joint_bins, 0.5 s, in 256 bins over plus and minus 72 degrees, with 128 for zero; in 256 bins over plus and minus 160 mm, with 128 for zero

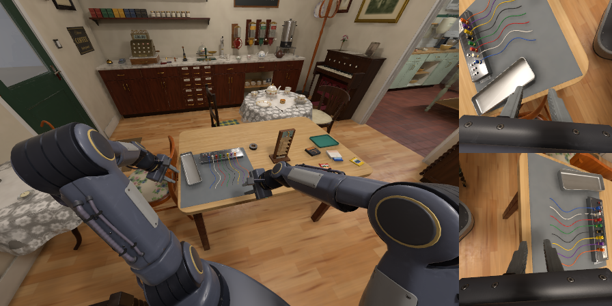R joints -38 45 -5 94 28 32 52, 439 167 894, 6 58 -81, 63 60 48, 26. L joints 55 7 -2 104 22 50 27, 341 495 899, 42 -19 -88, -90 -20 -39, 40. Torso joints 436. Camera 46 42 1458, 66 35 -66, 47 -88 0

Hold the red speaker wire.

103 157 114 91 95 143 121 48 107 147 138 110 96 116 108 61 128
